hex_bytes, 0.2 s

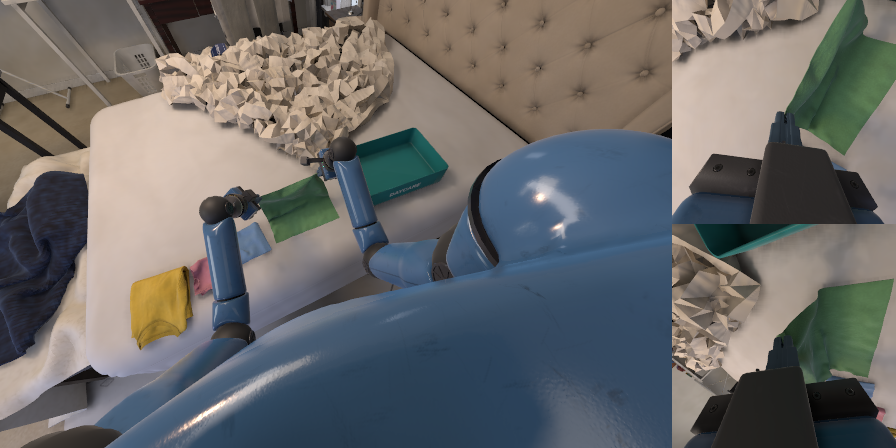R -54 641 563, -32 85 40, 27 49 -83, 2. L -276 643 445, 10 74 67, 68 44 -59, 2. Base. Camera 809, 0 88 47, 100 0 0

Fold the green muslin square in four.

80D7A99067AD800811FFF7B27A68F57B67E27BAF26800800800
